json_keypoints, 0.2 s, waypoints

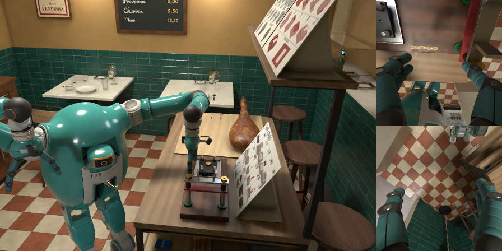R 299 -321 1194, 0 0 -100, 0 100 0, 126, tips 0 -75 146, 12 74 147, -12 74 147. L 434 250 1065, 0 -1 -100, 65 -76 1, 92, tips 0 51 146, 12 -58 147, -12 -58 147. Base. Camera 1226 -532 1767, -65 63 -42, 69 73 1
{"right": {"points": [298.9, -320.2, 1314.2, 299.3, -393.6, 1194.4, 299.1, -247.5, 1194.0], "thumb": [0.0, -74.9, 145.6], "index": [11.5, 73.7, 146.7], "middle": [-11.5, 73.7, 146.7]}, "left": {"points": [434.0, 251.5, 1185.0, 469.9, 207.8, 1065.3, 397.7, 293.1, 1064.7], "thumb": [0.0, 51.3, 145.9], "index": [11.5, -57.5, 146.6], "middle": [-11.5, -57.5, 146.6]}, "base": [0.0, 0.0, 0.000]}

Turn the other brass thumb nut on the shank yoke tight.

{"right": {"points": [300.6, -320.4, 1313.9, 300.8, -393.9, 1194.1, 300.6, -247.8, 1193.7], "index": [11.5, 73.6, 146.8], "middle": [-11.5, 73.6, 146.8]}, "left": {"points": [459.0, 247.0, 1184.0, 497.9, 200.6, 1064.4, 420.1, 291.3, 1063.6], "thumb": [0.0, 59.3, 145.9], "index": [11.5, -57.9, 146.4], "middle": [-11.5, -57.9, 146.5]}, "base": [0.2, 0.0, 0.000]}
